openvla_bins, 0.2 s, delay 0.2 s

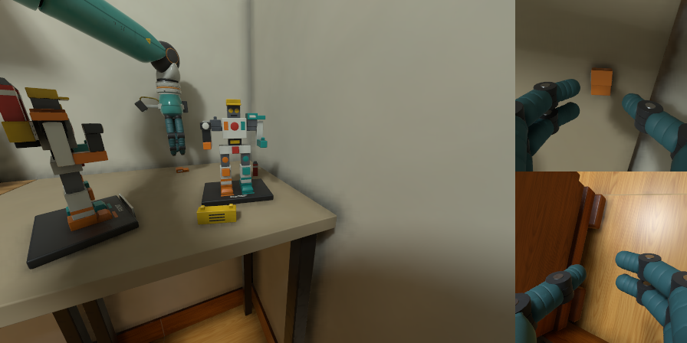R 171 744 -161, -17 92 -35, -57 20 80, 25, tips 0 -22 145, 12 21 147, -12 21 147. L -240 -69 513, 0 96 29, -46 -26 85, 37, tips 0 27 145, 12 -26 147, -12 -27 146. Base. Head 16 17. Camera 939, 0 -96 -29

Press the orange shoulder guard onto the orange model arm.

128 128 128 128 128 128 52 128 128 128 128 128 128 128 128 128 128 143 133 128 128 128 76 128 128 128 128 128 128 128 128 128 128 128 128 128 128
